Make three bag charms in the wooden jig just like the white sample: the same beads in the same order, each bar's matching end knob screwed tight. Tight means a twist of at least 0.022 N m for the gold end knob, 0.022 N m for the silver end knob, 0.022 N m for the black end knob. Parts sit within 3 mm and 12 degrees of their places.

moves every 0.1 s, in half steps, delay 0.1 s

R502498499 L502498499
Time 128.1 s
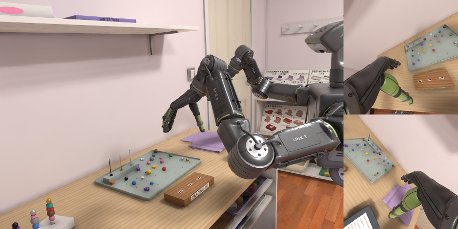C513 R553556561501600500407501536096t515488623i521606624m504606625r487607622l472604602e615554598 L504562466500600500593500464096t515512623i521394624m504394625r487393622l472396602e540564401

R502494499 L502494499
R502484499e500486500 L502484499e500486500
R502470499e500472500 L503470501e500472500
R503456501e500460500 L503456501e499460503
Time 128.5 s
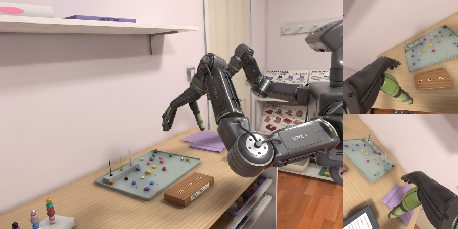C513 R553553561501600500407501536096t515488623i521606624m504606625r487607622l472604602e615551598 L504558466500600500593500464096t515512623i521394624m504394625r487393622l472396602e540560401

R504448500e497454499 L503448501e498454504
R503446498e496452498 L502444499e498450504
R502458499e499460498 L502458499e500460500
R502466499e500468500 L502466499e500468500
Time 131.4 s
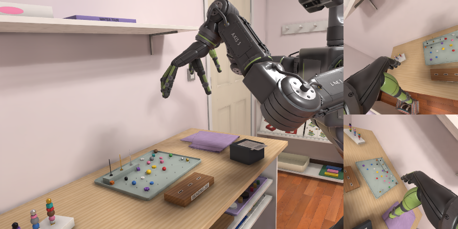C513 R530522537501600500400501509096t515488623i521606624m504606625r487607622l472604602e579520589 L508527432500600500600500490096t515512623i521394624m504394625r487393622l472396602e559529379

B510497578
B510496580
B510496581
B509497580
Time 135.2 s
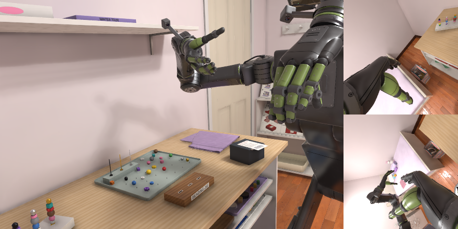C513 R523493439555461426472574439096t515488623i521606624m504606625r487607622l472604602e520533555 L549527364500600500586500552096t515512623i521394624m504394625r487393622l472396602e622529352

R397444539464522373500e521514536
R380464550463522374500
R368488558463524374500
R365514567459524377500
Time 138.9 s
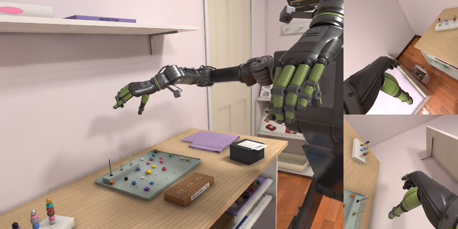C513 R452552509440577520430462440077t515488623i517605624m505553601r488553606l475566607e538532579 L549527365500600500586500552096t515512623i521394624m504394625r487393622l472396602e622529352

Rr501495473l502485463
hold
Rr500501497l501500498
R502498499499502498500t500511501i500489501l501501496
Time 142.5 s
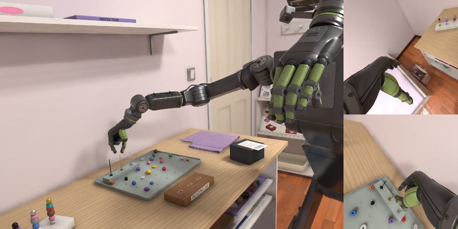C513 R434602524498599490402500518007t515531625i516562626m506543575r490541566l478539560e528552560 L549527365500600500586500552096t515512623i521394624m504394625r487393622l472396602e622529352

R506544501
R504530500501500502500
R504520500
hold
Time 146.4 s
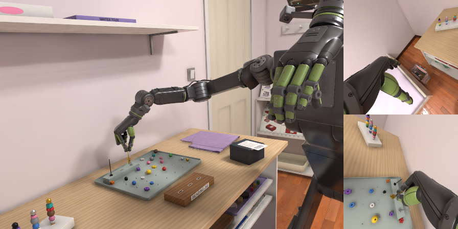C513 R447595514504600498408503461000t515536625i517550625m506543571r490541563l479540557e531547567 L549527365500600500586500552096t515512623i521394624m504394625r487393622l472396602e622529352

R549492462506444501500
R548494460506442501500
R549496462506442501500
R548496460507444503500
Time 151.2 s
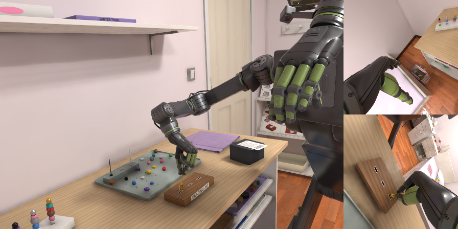C513 R501605472479595477594513468000t515536625i517550625m506543570r490540563l479540557e527559551 L549527364500600500586500552096t515512623i521394624m504394625r487393622l472396602e622529352

R503504501
R503504501500500500500
R503502501503500498500
R499500498506500494500
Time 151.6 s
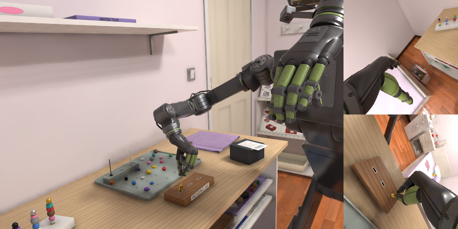C513 R502606472478595477592513464000t515536625i517550625m506543570r490540563l479540557e527559551 L549527364500600500586500552096t515512623i521394624m504394625r487393622l472396602e622529352

R496498493511500491500
R496498490512498490500
R494498490514500489500
R494498490516500488500
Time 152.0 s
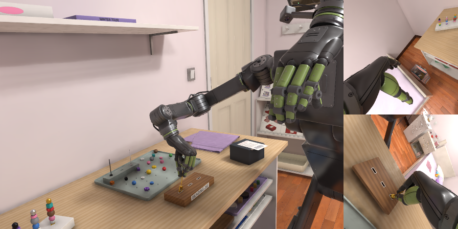C513 R501606471484597484593509465000t515536625i517550625m506543570r490540563l479540557e524559544 L549527364500600500586500552096t515512623i521394624m504394625r487393622l472396602e622529352

R494498490514500489500
R494500490514500489500
R494500490515500490500
R495502492513500491500
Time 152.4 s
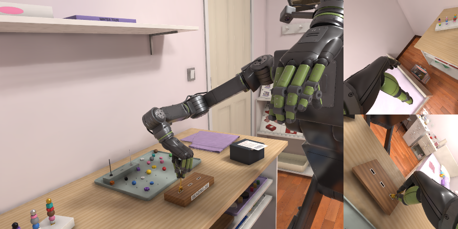C513 R499606469493600495594505466000t515536625i517550625m506543570r490540563l479540557e521559534 L549527364500600500586500552096t515512623i521394624m504394625r487393622l472396602e622529352

R496504493511500491500
R497502495507500493500
R501500497505500497500
R502500499
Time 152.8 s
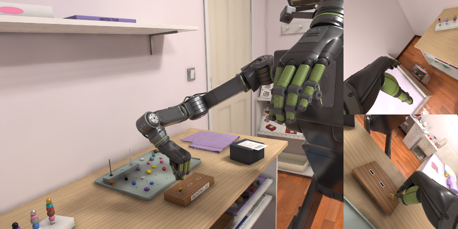C513 R498607468499600502594502466000t515536625i517550625m506543570r490540563l479540557e520558529 L549527364500600500586500552096t515512623i521394624m504394625r487393622l472396602e622529352

hold
R501498502
hold
hold
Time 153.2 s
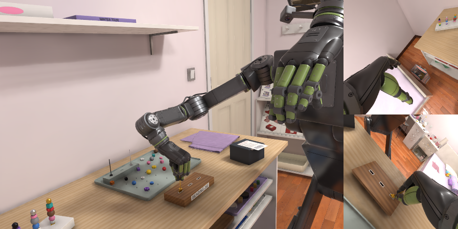C513 R498608468499600503594502466000t515536625i517550625m506543570r490540563l479540557e520558528 L549527364500600500586500552096t515512623i521394624m504394625r487393622l472396602e622529352

R503502501
R502504499
R500506500
R501508502
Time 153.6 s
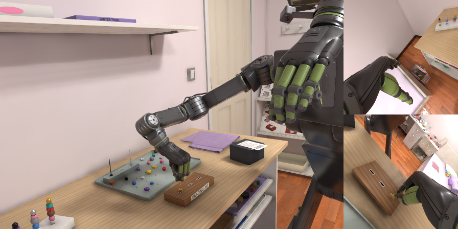C513 R498608467499600503594502466000t515536625i517550625m506543570r490540563l479540557e520558528 L549527364500600500586500552096t515512623i521394624m504394625r487393622l472396602e622529352

R503506501
R503502501
R501500502
hold
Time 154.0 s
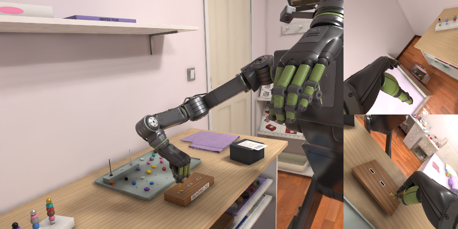C513 R498610467499600503594502466000t515536625i517550625m506543570r490540563l479540557e521559528 L549527364500600500586500552096t515512623i521394624m504394625r487393622l472396602e622529352

hold
Rt501504499
Rt500501499
Rt500499500i500501500
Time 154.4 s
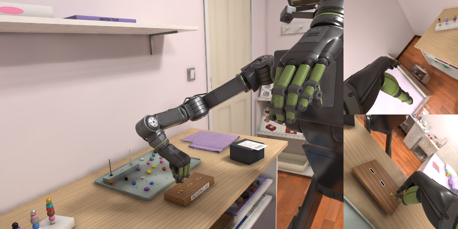C513 R498610468499600503594502466000t515536625i517550625m506543570r490540563l479540557e521559528 L549527364500600500586500552096t515512623i521394624m504394625r487393622l472396602e622529352

Rt500497500i499504501
Rt500495500i499506502
Rt500490499i498516500m500500502r500500502l500500501
Rt500495499i498516500m500500503l500500502
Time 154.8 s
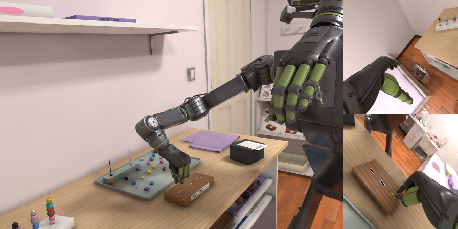C513 R498610468499600503594502466004t515530625i516556626m506543570r490540563l478540557e521559528 L549527364500600500586500552096t515512623i521394624m504394625r487393622l472396602e622529352

Rt500500499i499508499m500500503r500500502
R503496501t500504500i500501500m500500502r500500502
Rl501500501
Rm500500501
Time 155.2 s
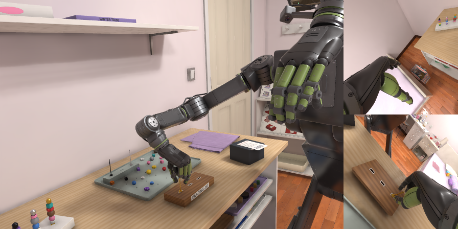C513 R498610468499600503594502466008t515531625i515563626m507543573r490540566l478539559e521559528 L549527364500600500586500552096t515512623i521394624m504394625r487393622l472396602e622529352

hold
R501496502
R501492502
R503486501
R503476501
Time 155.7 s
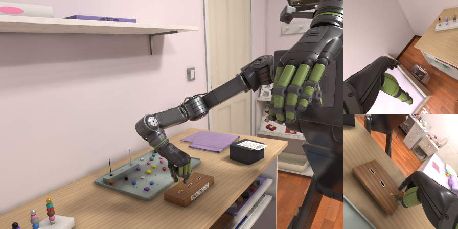C513 R498609468499600503594502466007t515531625i515563626m507543574r490540566l479539559e520559528 L549527364500600500586500552096t515512623i521394624m504394625r487393622l472396602e622529352

R501464502
R499450506e489476505
R492444514500502500500
R473452539502512499500
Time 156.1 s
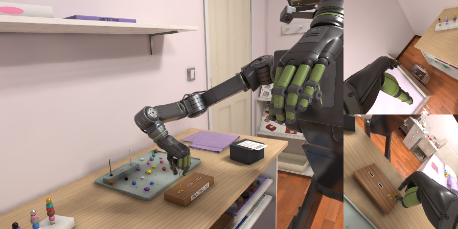C513 R497599469499600503594502465007t515531625i515563626m507543574r490540566l479539559e519554530 L549527364500600500586500552096t515512623i521394624m504394625r487393622l472396602e622529352

R453468563502524499500
R442480577501540497500
R441486578501552497500
R442490580502558499500
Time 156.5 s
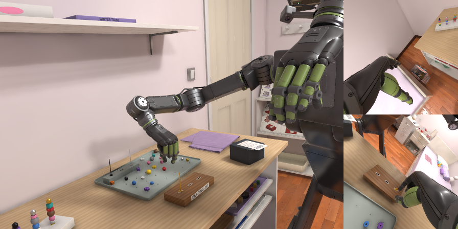C513 R485594483501600504581501441007t515531625i515563626m507543574r490540566l479539559e519551540 L549527364500600500586500552096t515512623i521394624m504394625r487393622l472396602e622529352

R441492578502558499500
R441494578502558499500
R442496577501556497500
R442496577501556497500
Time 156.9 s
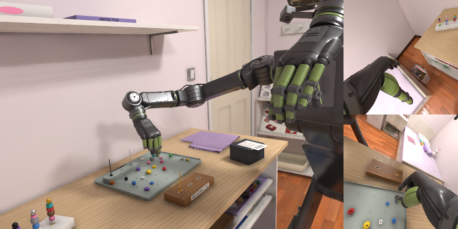C513 R472593500505600504549501413007t515531625i515563626m507543574r490540566l479539559e521548549 L549527365500600500586500552096t515512623i521394624m504394625r487393622l472396602e622529352

R442494577502556499500e504480526
R442494577502558499500
R442496577500558500500
R442500577499556498500
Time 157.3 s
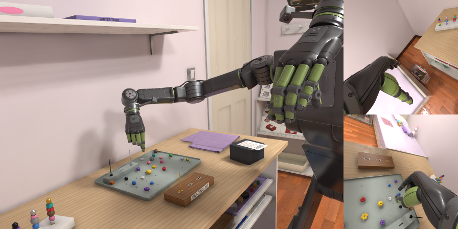C513 R459593517508600501508501400007t515531625i515563626m507543574r490540566l479539559e522545554 L549527365500600500586500552096t515512623i521394624m504394625r487393622l472396602e622529352

R442500577499556498500
R450502567500556500500
R458506557502556499500
R469508544500552500500
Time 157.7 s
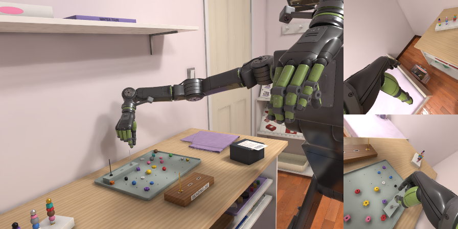C513 R447594531510599497466501406007t515531625i515563626m507543574r490540566l479539559e522542554 L549527365500600500586500552096t515512623i521394624m504394625r487393622l472396602e622529352

R477508531500546500500
R489508519500534500500
R495506508500522500500
R501504502500512500500
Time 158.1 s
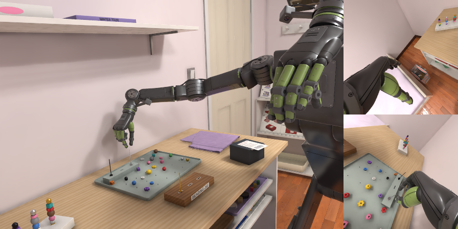C513 R443597536509599494443500418007t515531625i515563626m507543574r490540566l479539559e524544558 L549527365500600500586500552096t515512623i521394624m504394625r487393622l472396602e622529352

hold
hold
hold
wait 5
R506508498501502502500
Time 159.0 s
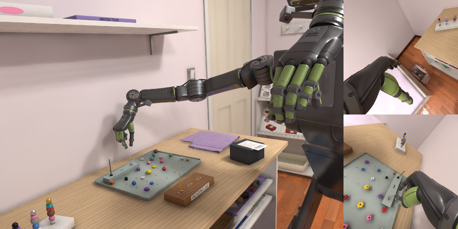C513 R443597536509599494441501419007t515531625i515563626m507543574r490540566l479539559e525545559 L549527365500600500586500552096t515512623i521394624m504394625r487393622l472396602e622529352

R506522498501504502500
R504530500500504500500
R502534499500506500500
R503534498
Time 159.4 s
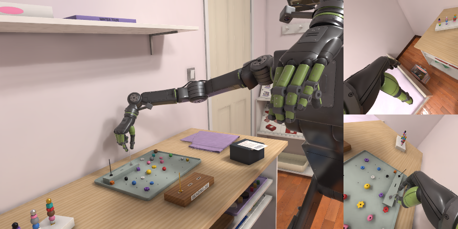C513 R444603536509599494439501421007t515531625i515563626m507543574r490540566l479539559e526547559 L549527365500600500586500552096t515512623i521394624m504394625r487393622l472396602e622529352

R503530498
R504520500
R504510500
R504504500
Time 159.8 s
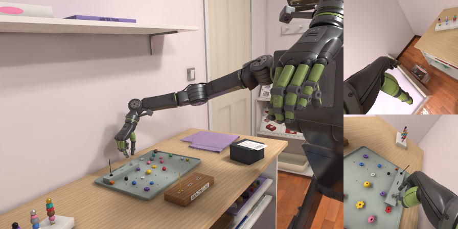C513 R444609536509599494438501422007t515531625i515563626m507543574r490540566l479539559e526549557 L549527365500600500586500552096t515512623i521394624m504394625r487393622l472396602e622529352

hold
R502498499
hold
hold
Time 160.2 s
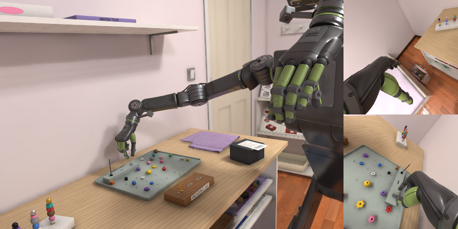C513 R444610536509599494438501422007t515531625i515563626m507543574r490540566l479539559e526550557 L549527365500600500586500552096t515512623i521394624m504394625r487393622l472396602e622529352

Rt500506500i500494500
hold
Ri501494500
Rt500506500i501494500
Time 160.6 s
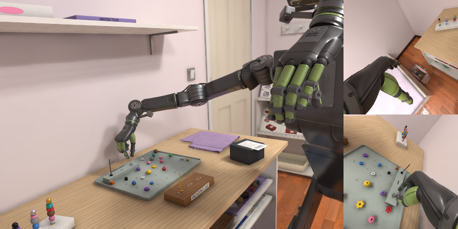C513 R444610536509599494438501421000t515536625i516558626m507543574r490540566l479539559e526550557 L549527365500600500586500552096t515512623i521394624m504394625r487393622l472396602e622529352

Rt500505500i501494500
Rt500505499i500494499
Ri501495498m500500499r500500499
Rm500500498r500500498l500500499
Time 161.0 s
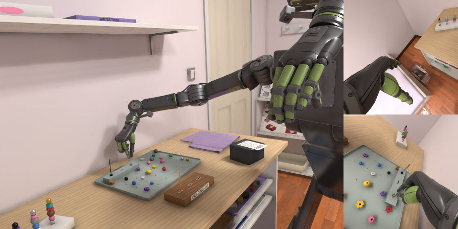C513 R444609536509599494438501422000t515539625i516554626m507543574r490540566l479539559e526550557 L549527365500600500586500552096t515512623i521394624m504394625r487393622l472396602e622529352

Rm500500497l500500498
Ri500497499r500500498
hold
hold
